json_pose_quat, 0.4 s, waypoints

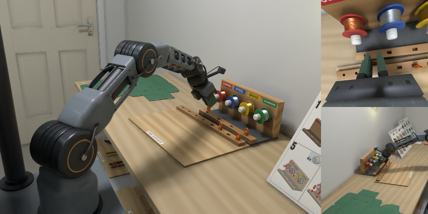R 680 308 889, 57 3 -82, 6 -100 0, 15. Base. Camera -4 -639 1314, 40 84 -37, 90 -43 2
{"arm": {"position": [0.680, 0.308, 0.889], "rotation": [0.009, -0.954, -0.029, -0.297], "gripper": 0.015}, "base": [0.000, 0.000, 0.000]}

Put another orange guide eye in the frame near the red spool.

{"arm": {"position": [0.695, 0.343, 0.880], "rotation": [0.005, -0.951, -0.021, -0.309], "gripper": 0.000}}
